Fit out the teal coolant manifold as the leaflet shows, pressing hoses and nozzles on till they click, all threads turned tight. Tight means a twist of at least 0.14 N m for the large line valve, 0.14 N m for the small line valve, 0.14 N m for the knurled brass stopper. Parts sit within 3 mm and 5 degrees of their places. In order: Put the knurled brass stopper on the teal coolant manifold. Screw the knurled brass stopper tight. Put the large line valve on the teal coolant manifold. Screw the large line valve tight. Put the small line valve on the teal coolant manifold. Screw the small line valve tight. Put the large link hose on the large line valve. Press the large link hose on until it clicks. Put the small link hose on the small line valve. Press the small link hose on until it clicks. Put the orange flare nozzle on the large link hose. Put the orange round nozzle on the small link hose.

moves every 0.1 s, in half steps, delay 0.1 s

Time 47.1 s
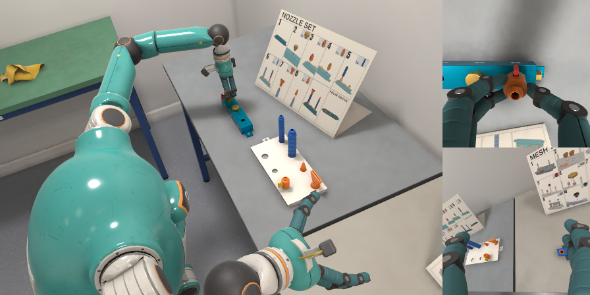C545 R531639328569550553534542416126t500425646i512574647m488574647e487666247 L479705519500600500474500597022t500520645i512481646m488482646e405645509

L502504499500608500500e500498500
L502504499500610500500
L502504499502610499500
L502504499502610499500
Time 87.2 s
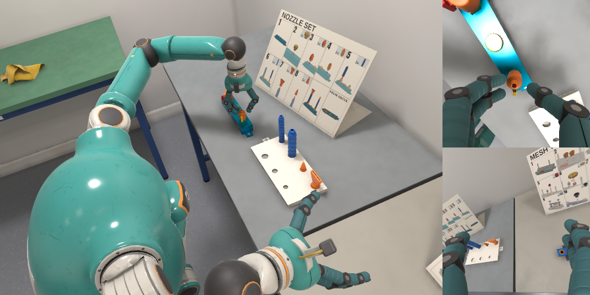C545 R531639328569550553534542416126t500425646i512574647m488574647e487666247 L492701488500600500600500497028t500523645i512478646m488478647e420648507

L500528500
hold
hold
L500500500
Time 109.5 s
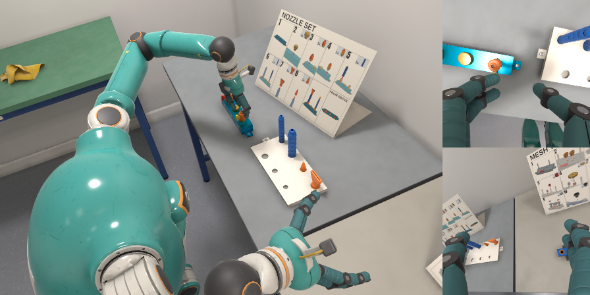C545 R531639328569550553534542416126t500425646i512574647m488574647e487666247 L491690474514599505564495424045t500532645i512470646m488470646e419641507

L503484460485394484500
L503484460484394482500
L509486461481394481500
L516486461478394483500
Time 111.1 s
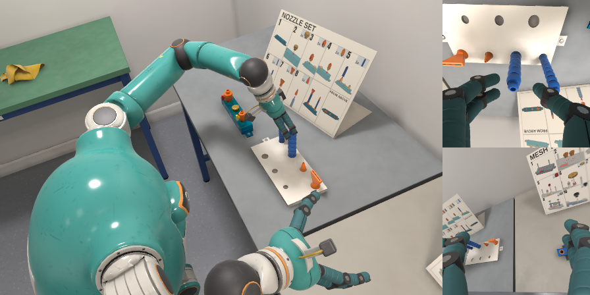C545 R531639328569550552534542416126t500425646i512574647m488574647e487666248 L526689446531594511463501593045t500532645i512470646m488470646e455645491

L519520504
L506508501502500499500
hold
hold
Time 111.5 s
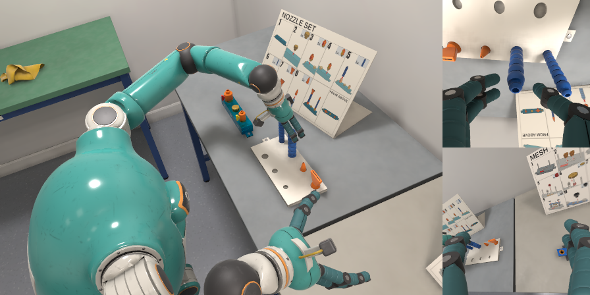C545 R531639328569550553534542416126t500425646i512574647m488574647e487666248 L529691447532594513461500592045t500532645i512470646m488470646e456646490

hold
hold
L500498500
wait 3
L500510500t500496500i500505500m500504500
L500522500
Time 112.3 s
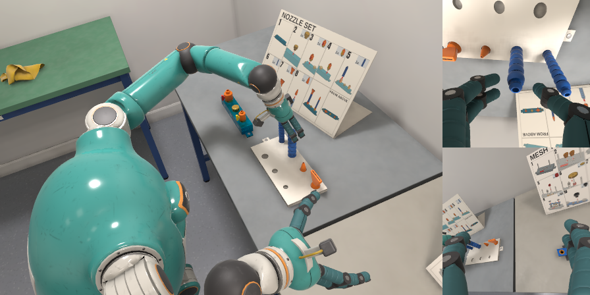C545 R531639328569550553534542416126t500425646i512574647m488574647e487666248 L529691447532594513461500592045t500532645i512470646m488470646e456646490

L500524500t500496500m500504500
L500518500t500496500i500504500m500504500
L500510500t500496500i500504500m500504500
Lt500496500i500504500m500504500
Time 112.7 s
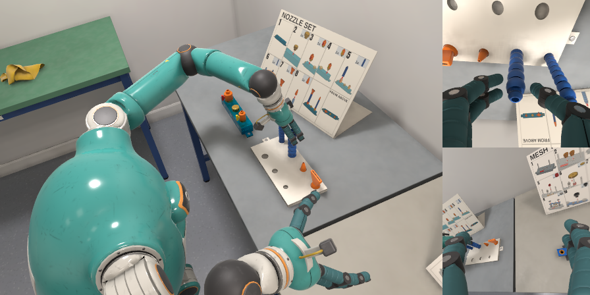C545 R531639328569550553534542416126t500425646i512574647m488574647e487666248 L529696447532594513462500592035t500527645i512475646m488475646e456648490

Lt500496500i500504500m500504500
Lt500496500i500504500m500504500
Lt500496500i500504500m500504500
Lt500496500i500504500m500504500
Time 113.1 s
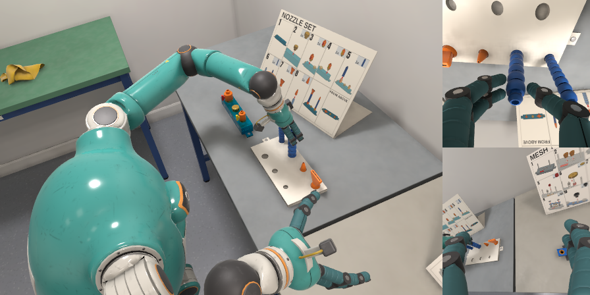C545 R531639328569550553534542416126t500425646i512574647m488574647e487666248 L529696447532594513462500592025t500522645i512480646m488479646e456648490

Lt500496500i500504500m500504500
Lt500501500i500504500m500504500
Lt500495498i500504499m500503499
Lt500482492i500513495m500512495
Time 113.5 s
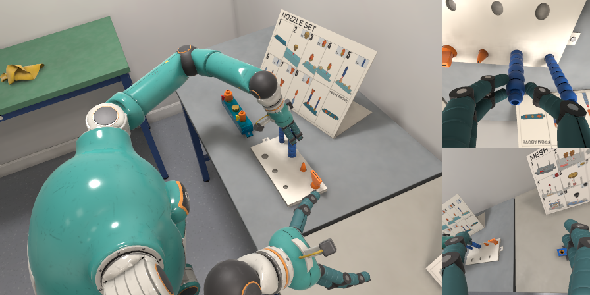C545 R531639328569550553534542416126t500425646i512574647m488574647e487666248 L529696447532594513462500592021t500521645i512483647m488483646e456648490

Lt500470485i500520491m500520491
Lt500468483i500524489m500523490
L500496500m500523490
L500476500i500524489m500524489
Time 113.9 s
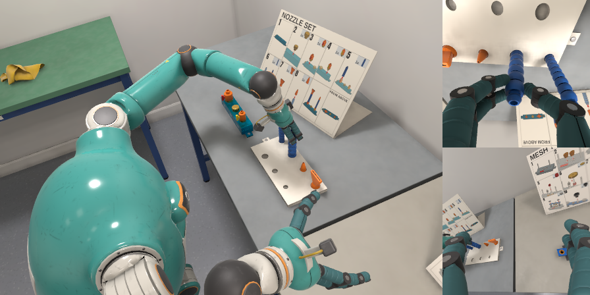C545 R531639328569550553534542416126t500425646i512574647m488574647e487666248 L528696447532594513462500592016t500517644i512484646m488483646e456648490

L495450503t500471484
L471434511
L444430524
L420438539
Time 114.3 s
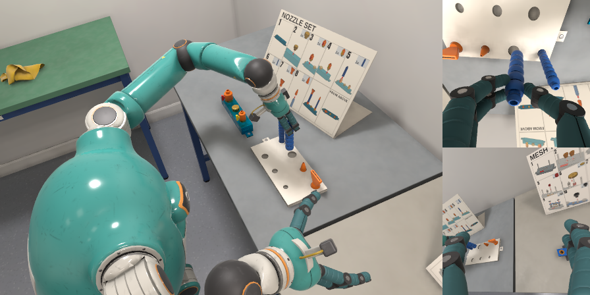C545 R532639328569550553534542416126t500425646i512574647m488574647e487666248 L523683449532594513462500592016t500517644i512484646m488483646e452642493

L409450551
L414464569e398474548
L425474586e389476542
L435480599e385482535
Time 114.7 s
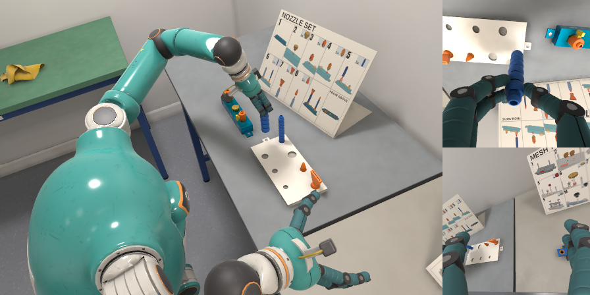C545 R531639328569550553534542416126t500425646i512574647m488574647e487666248 L506675461532594514462500592016t500517644i512484646m488483646e437638501

L441486604e386484525
L445488604
L448488604
L450496608
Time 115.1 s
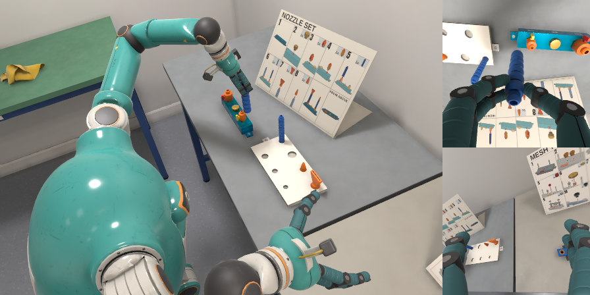C545 R531639328569550553534542416126t500425646i512574647m488574647e487666248 L494671483532594513462500592016t500517644i512484646m488483646e412634506

L455504607
L459508602
L463510595
L474508574
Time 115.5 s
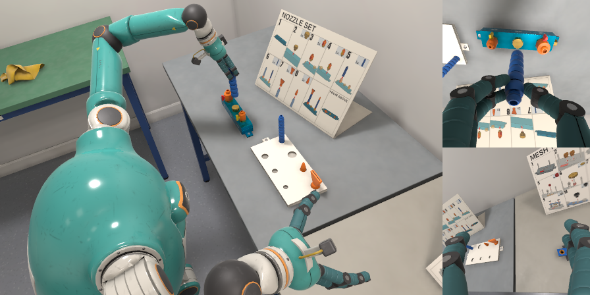C545 R531639328569550553534542416126t500425646i512574647m488574647e487666248 L484672506532594513462500592016t500517644i512484646m488483646e394631505

L484506548
L492504524
hold
hold
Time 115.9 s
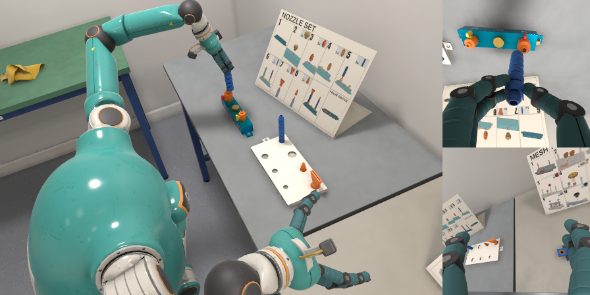C545 R531639328569550553534542416126t500425646i512574647m488574647e487666248 L481673515532594513462500592016t500517644i512484646m488483646e389629504

hold
hold
L493504512497500502500
L486510523494500502500
L488514522494500502500
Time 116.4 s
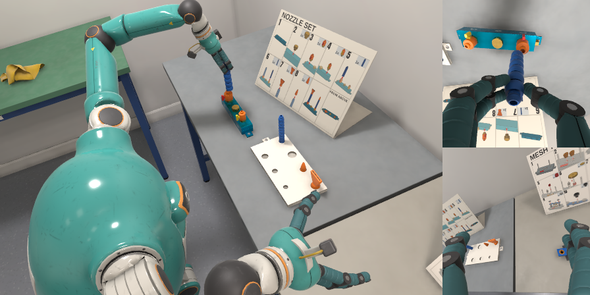C545 R531639328569550553534542416126t500425646i512574647m488574647e487666248 L479674517531594511462501592016t500517644i512484646m488483646e388629504

L493518512
L498518504
L498518501
L500516500
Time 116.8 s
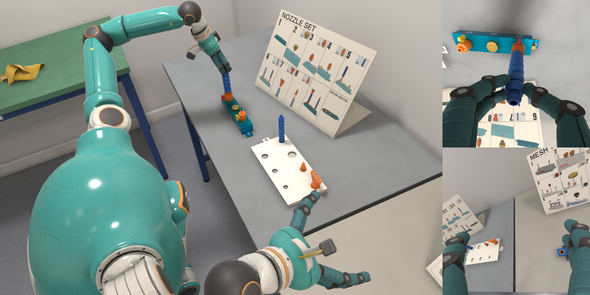C545 R531639328569550553534542416126t500425646i512574647m488574647e487666248 L478678519530595510462503592016t500517644i512484646m488483646e387629504

L500514500
L500508500
hold
hold
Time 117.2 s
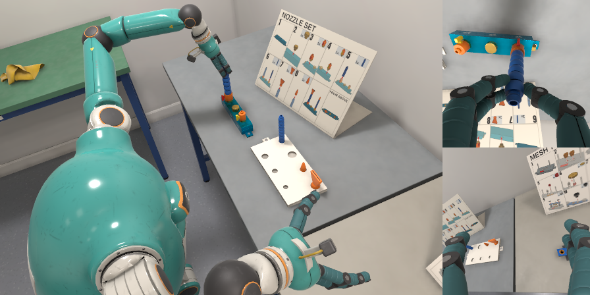C545 R531639328569550553534542416126t500425646i512574647m488574647e487666248 L478680519531595510462503592016t500517644i512484646m488483646e387629504

L502512499
L503518501
L503524501t500472485i500525488
L503530501
L501532502t500471484i500524489
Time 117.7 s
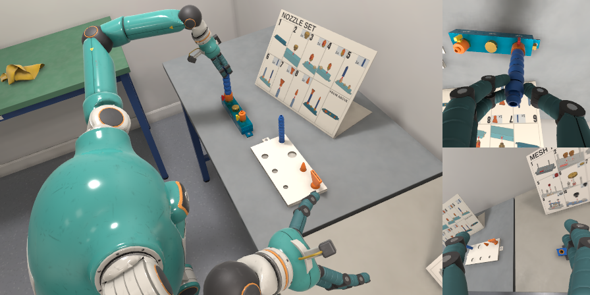C545 R531639328569550553534542416126t500425646i512574647m488574647e487666248 L479680519532594511462502592016t500517644i512484645m488483645e387629504

L501532502
hold
L503528501
L500518500
L499506498
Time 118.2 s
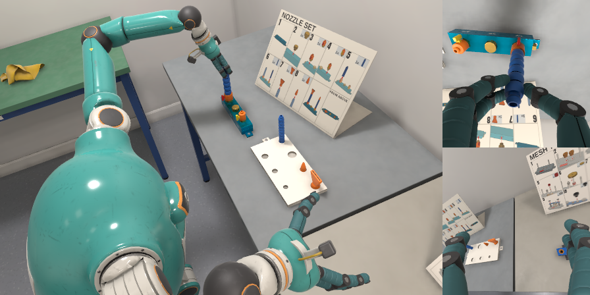C545 R531639328569550553534542416126t500425646i512574647m488574647e487667248 L479680519532594511462502592016t500517643i512484645m488483645e387629504

L499498498
L499490498
L499488498
hold
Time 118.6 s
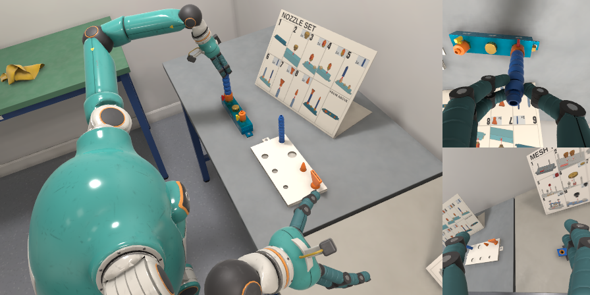C545 R531639329569550553534542416126t500425646i512574647m488574647e487666248 L478680519530595510462503592016t500517644i512484646m488483646e387630504

hold
hold
L499494498t500477489i500518493m500518493
L499496498t500492497i500506498m500506498
Lt500501500i500499500m500499500
